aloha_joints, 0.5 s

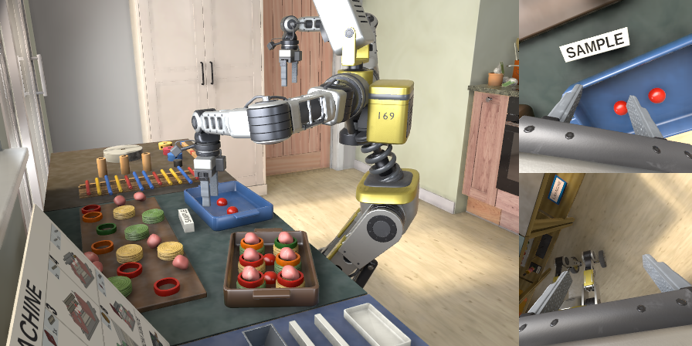R joints -10 128 28 110 -50 90 -147, 349 -307 311, 0 0 -100, 0 -100 0, 110. L joints 96 81 -105 119 -93 82 51, 351 354 72, 0 -1 -100, 22 -97 1, 69. Torso joints 347. Base. Camera -219 1364 502, 37 -88 -30, -92 -38 -2
[1.681, 1.422, -1.832, 2.078, -1.627, 1.427, 0.883, 0.63, -0.167, 2.233, 0.495, 1.919, -0.869, 1.574, -2.567, 1.00, 0.347, 0.000, 0.000, 0.000]

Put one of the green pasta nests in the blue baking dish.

[1.709, 1.324, -1.871, 1.557, -1.532, 1.404, 0.451, 0.63, -0.168, 2.233, 0.494, 1.919, -0.869, 1.572, -2.567, 1.00, 0.348, 0.000, 0.000, 0.000]
